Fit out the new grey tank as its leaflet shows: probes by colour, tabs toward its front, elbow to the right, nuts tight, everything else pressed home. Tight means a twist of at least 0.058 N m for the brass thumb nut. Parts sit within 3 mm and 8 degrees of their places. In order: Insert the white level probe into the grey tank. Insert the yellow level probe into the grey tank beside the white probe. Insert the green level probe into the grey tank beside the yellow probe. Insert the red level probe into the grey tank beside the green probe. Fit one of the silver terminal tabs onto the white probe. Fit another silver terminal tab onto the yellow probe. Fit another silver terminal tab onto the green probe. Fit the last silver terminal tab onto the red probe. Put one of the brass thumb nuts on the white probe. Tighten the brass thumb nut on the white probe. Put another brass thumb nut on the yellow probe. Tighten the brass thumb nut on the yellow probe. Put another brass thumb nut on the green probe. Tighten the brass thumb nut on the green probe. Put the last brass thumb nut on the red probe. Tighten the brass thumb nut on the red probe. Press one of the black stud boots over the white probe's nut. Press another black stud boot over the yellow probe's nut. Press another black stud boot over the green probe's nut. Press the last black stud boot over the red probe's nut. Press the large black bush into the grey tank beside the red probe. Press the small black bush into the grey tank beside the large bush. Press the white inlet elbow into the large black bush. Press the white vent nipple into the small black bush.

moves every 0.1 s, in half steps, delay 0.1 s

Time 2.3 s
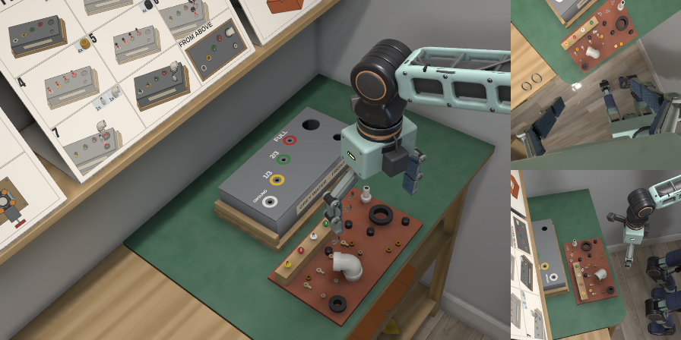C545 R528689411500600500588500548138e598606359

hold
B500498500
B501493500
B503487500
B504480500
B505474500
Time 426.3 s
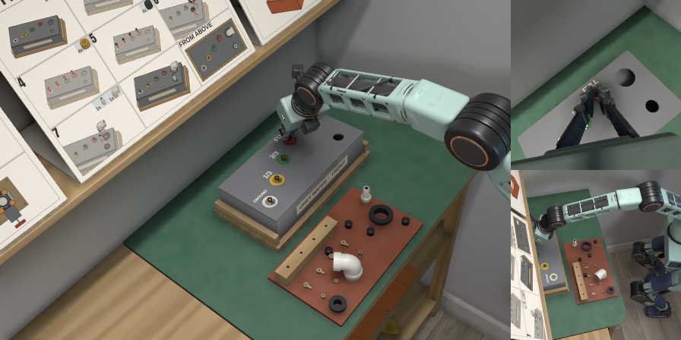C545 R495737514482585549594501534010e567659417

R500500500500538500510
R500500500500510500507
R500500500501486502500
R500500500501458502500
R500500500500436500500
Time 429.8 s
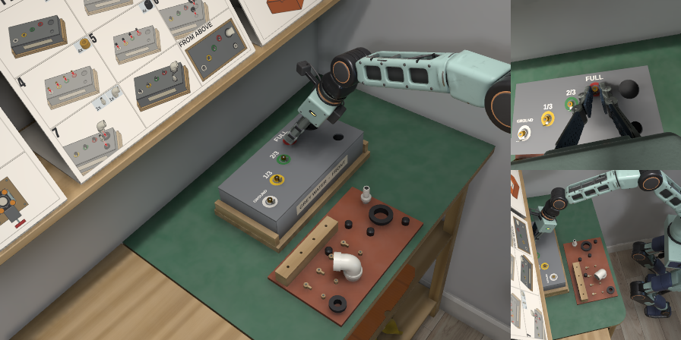C545 R498736512454585525548501588017e589654433

R498498512499434503500
R499500509499452503500
R499500503499472503500
R499500503
R498500501500496500500
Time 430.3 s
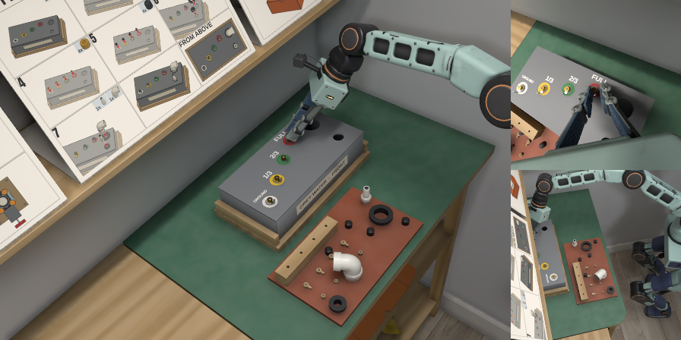C545 R499735515446584498498501600017e593669449

R495500493
R494502492
R489502494
R486502497
R488502498
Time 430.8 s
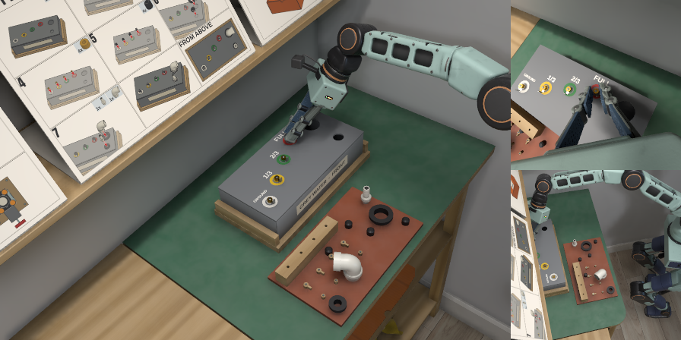C545 R497736514446584497497501600017e592670449

R493502499
hold
hold
hold
R501500502500502500500
R501500502500504500483
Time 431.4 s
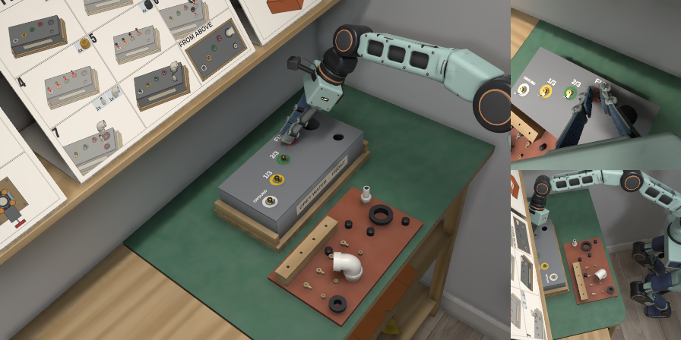C545 R496736514446584497497501600017e590671449

R500500500
hold
hold
hold
hold
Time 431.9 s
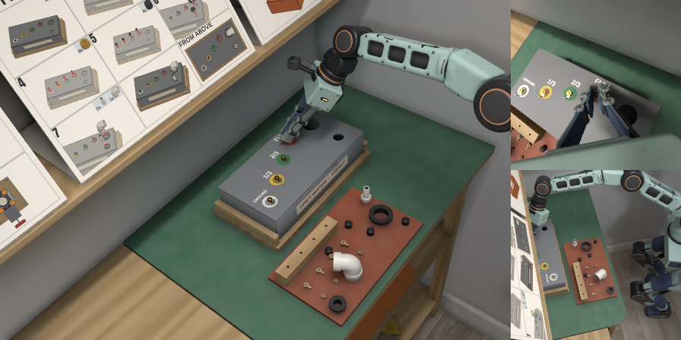C545 R496736514446584498498501600010e590670449

R500500500500502500500
R500504500500508500500
R500508500500518500500
R500510500500532500500
R501512502499542498500
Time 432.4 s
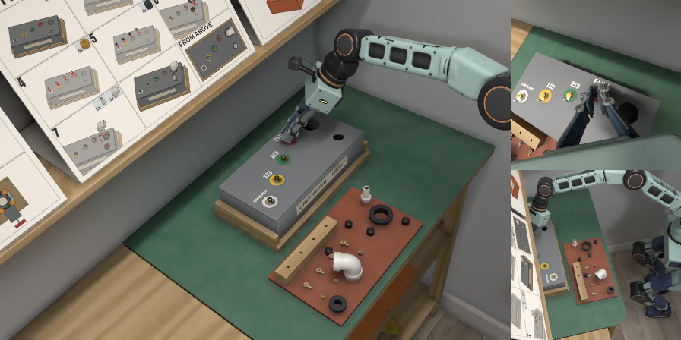C545 R495736514446584504508501600010e591668447

R501512502499552498500
R501512502499558498500
R500512500499556498500
R500510500499548498500
R501508502497536499500
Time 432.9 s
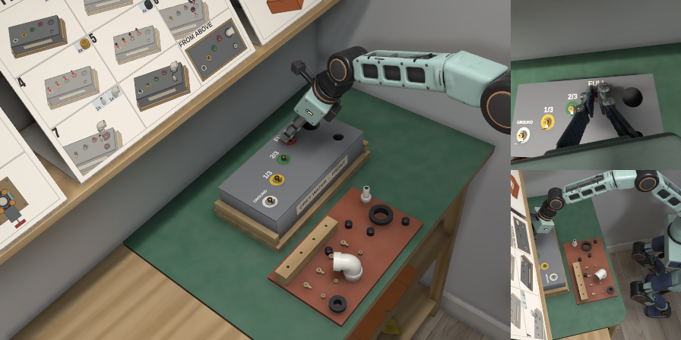C545 R495737514454584529554501584010e587656434

R501506502497524499500
R503502501
R502500499500504500510
R502500499500502500507
R500498500
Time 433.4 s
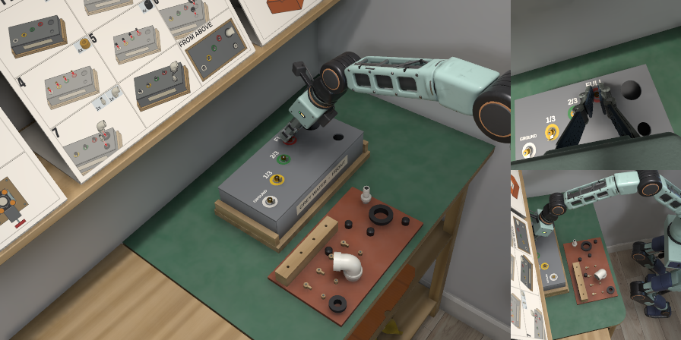C545 R495737514459585535566501575018e582654428

hold
R498500501499498498500
R498500501500482500500
R498500501500462500500
R501500502500440500500e537526558
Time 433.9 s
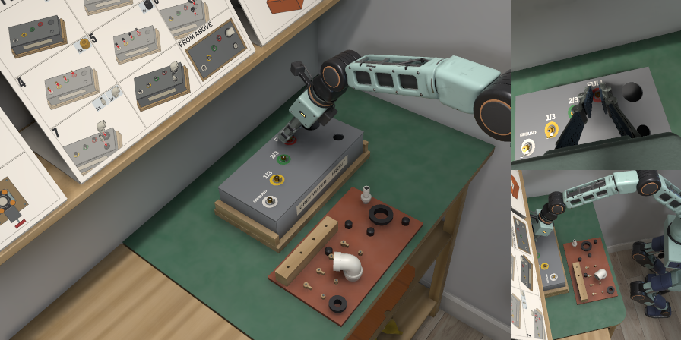C545 R495737514457585531559501581017e583655429

R497500499498426501500
R500500500499432503500
R503498501499448503500
R499500498501472502500
hold
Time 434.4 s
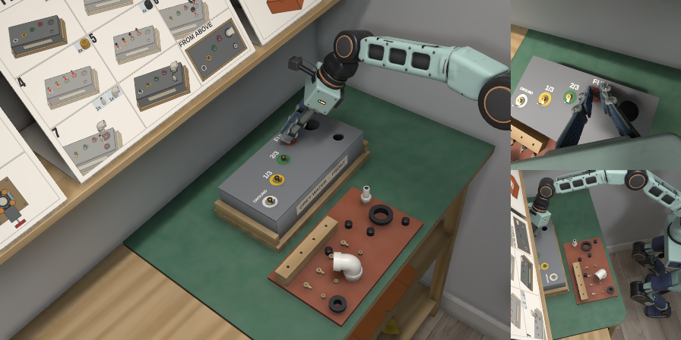C545 R495736514446584504509501600017e591665445

hold
hold
R501500502500486500500
R502500499500474500483
R503504501497480499500
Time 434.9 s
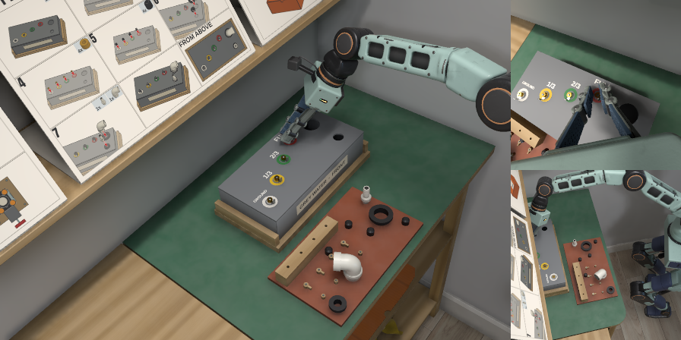C545 R495736514446584500500500600017e590668447

hold
hold
hold
hold
hold
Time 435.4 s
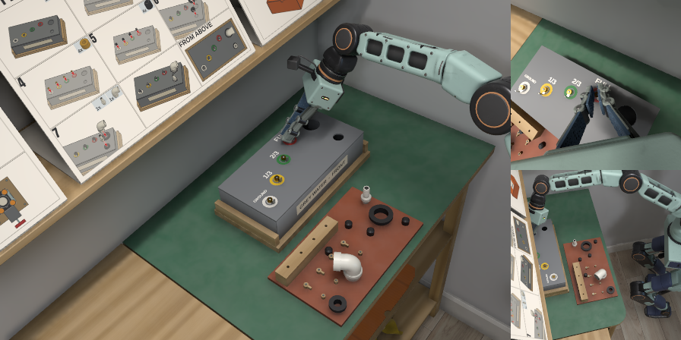C545 R496736514446584496494501600010e589673449

R500504500500508500500
R500510500500518500500
R498512501502534499500
R498512501499548498500
R501512502499558498500
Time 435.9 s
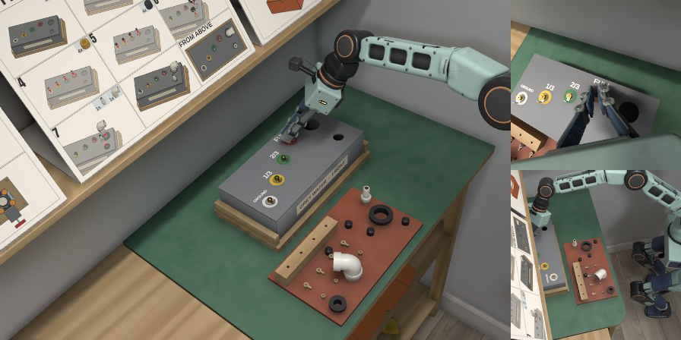C545 R495736514446584506512500599010e591666446

R501514502499562498500
R501512502499558498500
R501512502497552499500
R501508502497540499500
R501506502497528499500
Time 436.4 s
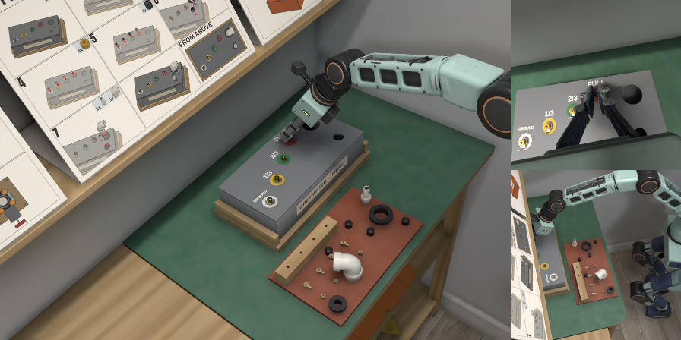C545 R495737514456584531559501580010e584655431

R501504502
R500500500500506500510
R500500500500502500507
hold
hold
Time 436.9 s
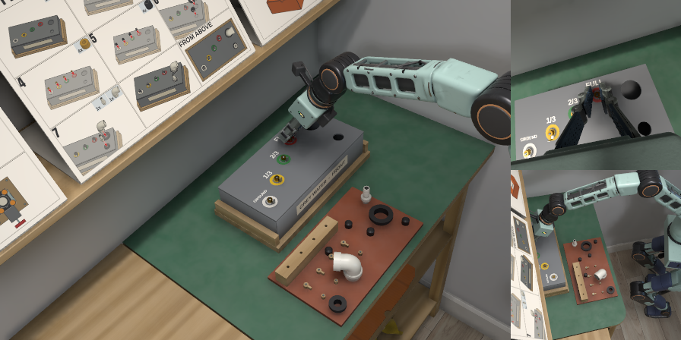C545 R495737514460585535567501575017e581655427

R500500500500496500500
R498498501500482500500
R498500501500464500500
R498502501500440500500
R500502500498426501500
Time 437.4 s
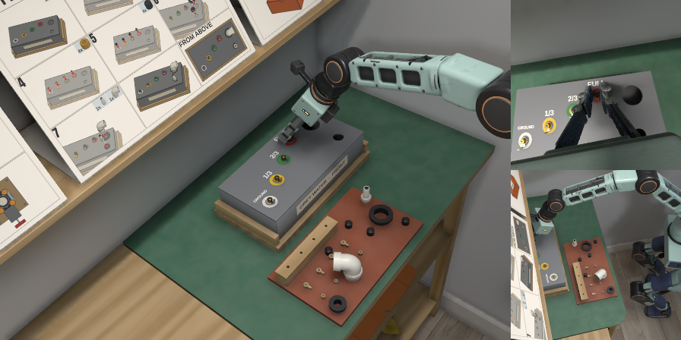C545 R495737514454585527551501586017e585656431

R501498502499434503500
R500498500499450503500
R499500498500472500500
R500502500
hold
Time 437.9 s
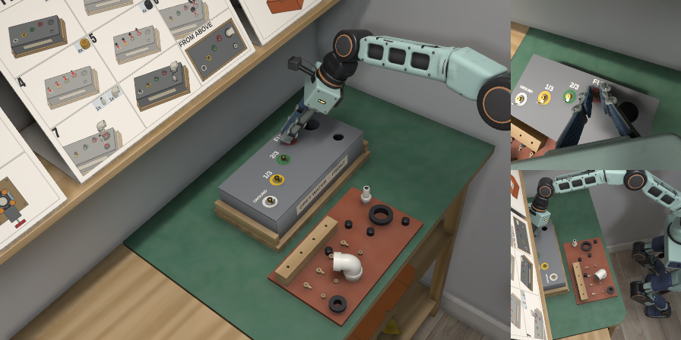C545 R495736514447585504508501600017e591667446

hold
hold
R502500499500484500500
R502500499500472500483
R503504503498480501500
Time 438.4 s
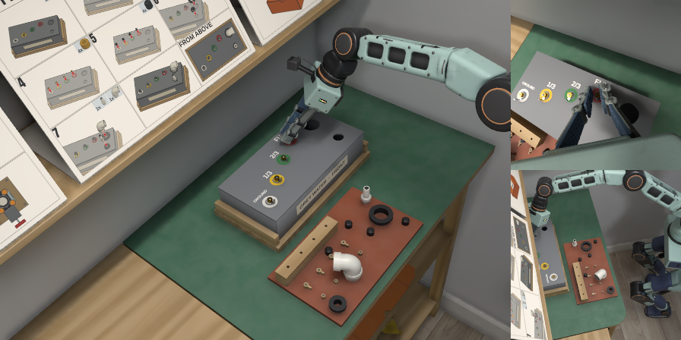C545 R495736513447585500500501600017e590668447

hold
R500500500
hold
hold
hold
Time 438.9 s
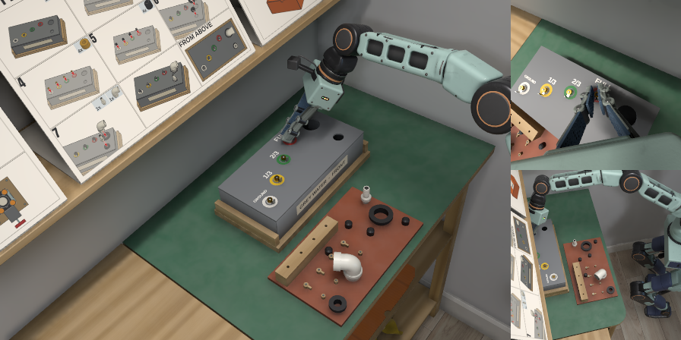C545 R496736514446584496495501600010e590672449

R500506500500512500500
R500510500500526500500
R500512500502542499500
R500512500499552498500
R501510502499546498500
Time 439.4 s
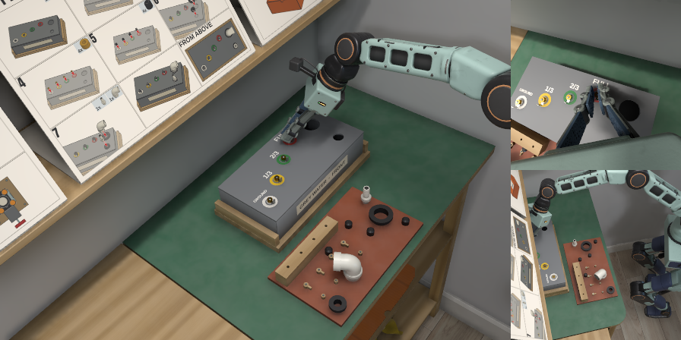C545 R495736513447584510518500598010e591665445

R501508502497534499500
R501504502497518499500
R500500500499506498510
R500500500499502498507
hold
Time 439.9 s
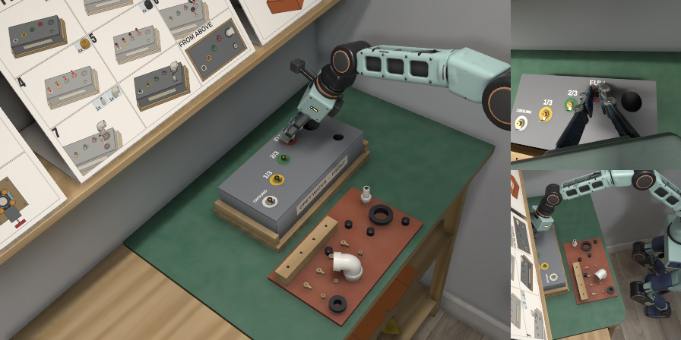C545 R495736514450585520538501593018e589658437

hold
hold
R498500501500504500500
R498500501500506500500
hold
R500500500500502500500
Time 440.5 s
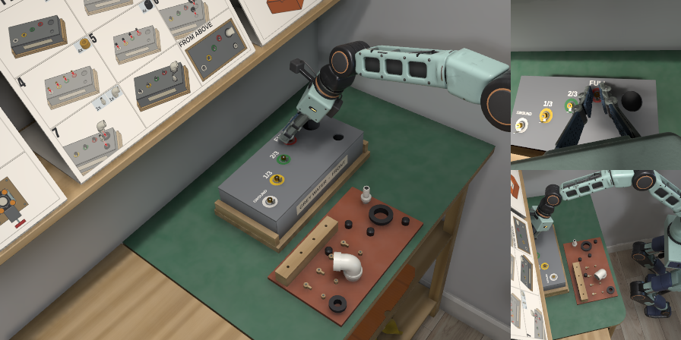C545 R495736514451585521540501592017e588658437

hold
hold
R505484496
R516470487500498500507
R540462466500494500500
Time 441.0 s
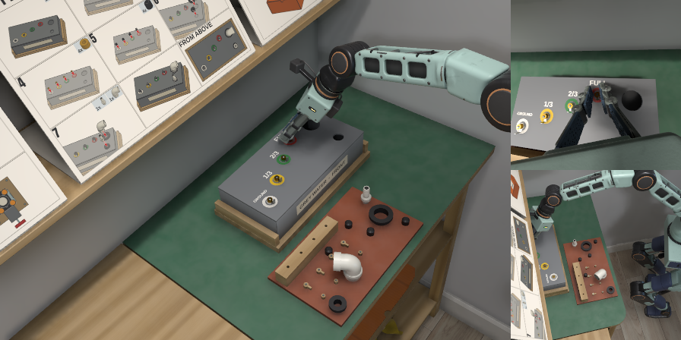C545 R495735513451585521541501591017e588657436

R565464447500492500500
R582476431500492500500
R593492420498490501500
R596500419497488499500
R598502418497488499500
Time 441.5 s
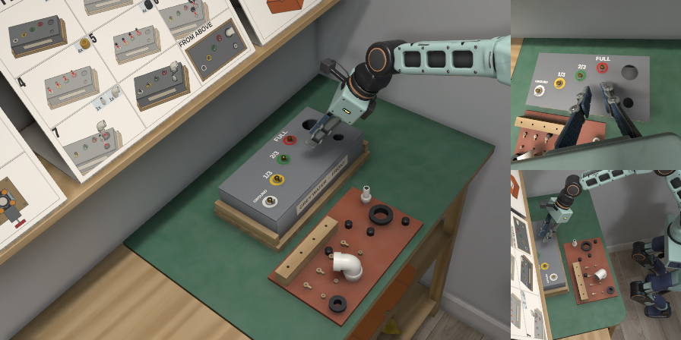C545 R513728498449584518535501594024e605641424

R597502416497488499500
R597502416499488498500
R597512416499488498500
R596526419497488499500
R587554427497488499500
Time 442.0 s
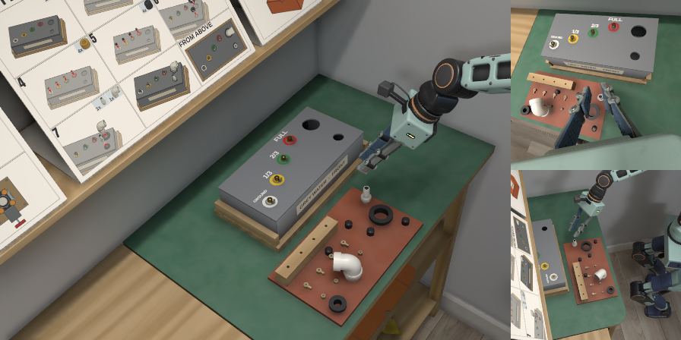C545 R539729476447584514525500597024e621629403

R575578436497490499500
R551588457497494499500
R526580478497496499500
R511560491
R505534496
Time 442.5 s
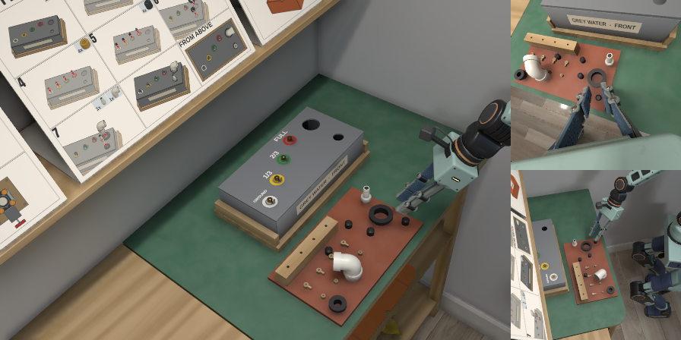C545 R555748462446583509518501598024e624629401

R501514497
hold
hold
hold
hold
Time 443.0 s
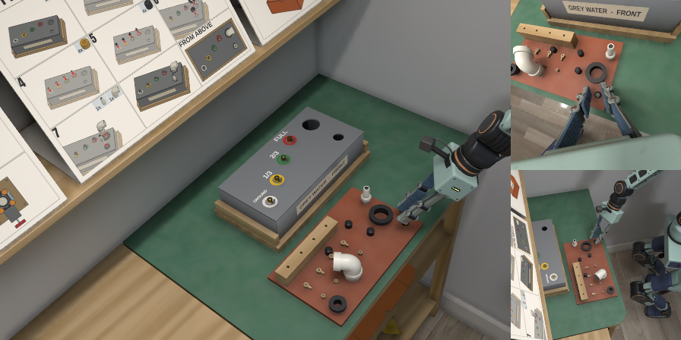C545 R556753462446584509517501598024e624630405

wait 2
R498502501
R498504501501500497500
R500508500
R500512500500500500500
R500516500
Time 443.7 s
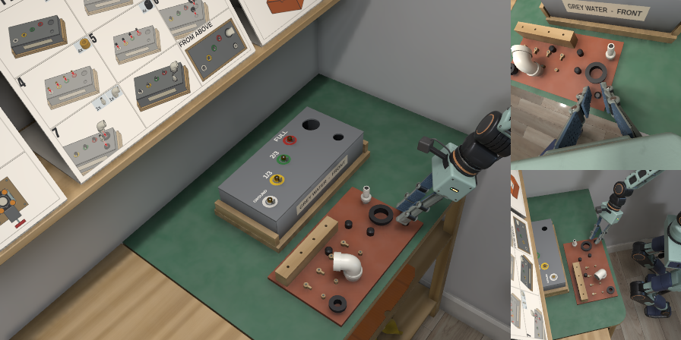C545 R555754462447584509517500598024e624630405

R500514500
R500510500
R500506500
hold
hold
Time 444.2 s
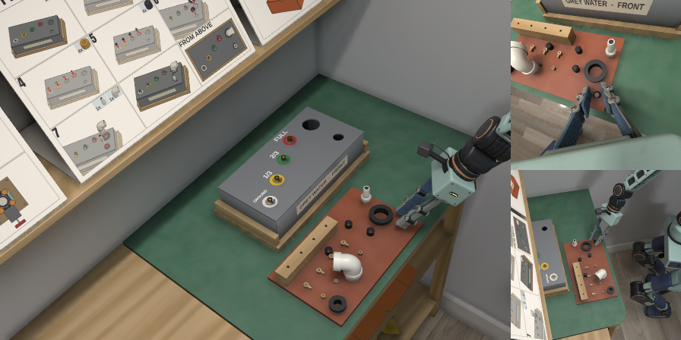C545 R555757462447584509517501598024e625631408

R500500500500500500476
hold
hold
hold
hold
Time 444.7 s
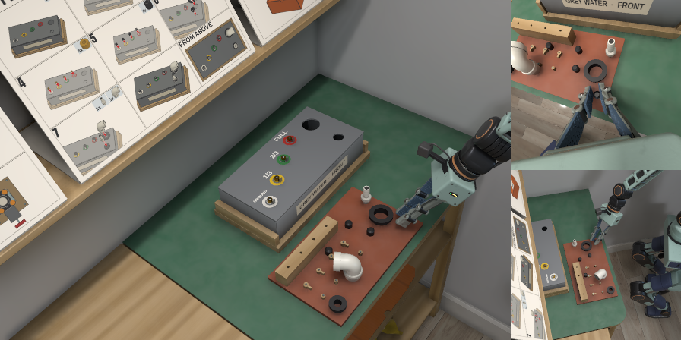C545 R555757462447584509517501598016e625631409

hold
hold
hold
R500490500
R500474500
R489446500500502500500
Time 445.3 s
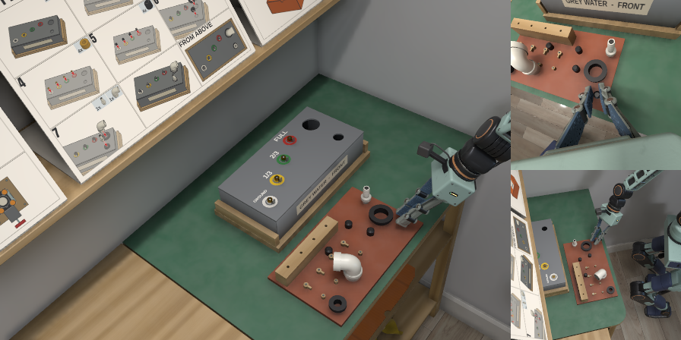C545 R555756462447584509517501598015e624631408

R472422501500504500500
R445410503500510500500
R418410506500516500500
R396430506500520500500
R386456506500524500500
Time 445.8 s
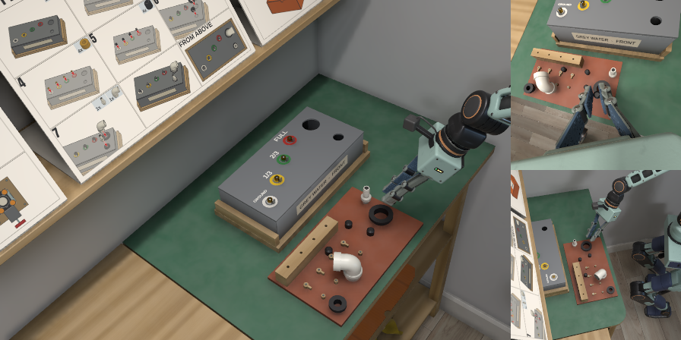C545 R544736462448585513525501597015e622627393

R379478507499526503500
R379492507502526504500
R379498507502524504500
R379500507501524502500
R384502507501524502500
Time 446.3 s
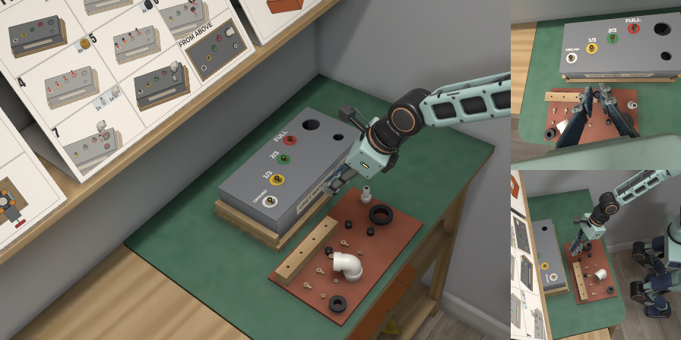C545 R513730464453585524546500589015e610631403

R389502505501524502500
R403502506501522502500
R420502505501518502500
R450502505501512502500
R477502503
